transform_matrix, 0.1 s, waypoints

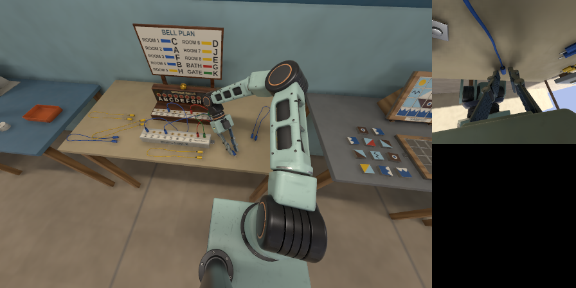R 392 104 29, -50 -46 -73, 68 -73 0, 25. Base. Camera -10 144 688, 54 7 -84, 13 -99 0
matrix: 0.536 0.683 -0.497 0.392 0.500 -0.731 -0.464 0.104 -0.680 0.000 -0.733 0.029; gripper: 0.025
base: 0.000 0.000 0.000

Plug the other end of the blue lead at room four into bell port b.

matrix: 0.537 0.678 -0.502 0.391 0.495 -0.735 -0.463 0.104 -0.683 0.000 -0.730 0.026; gripper: 0.024
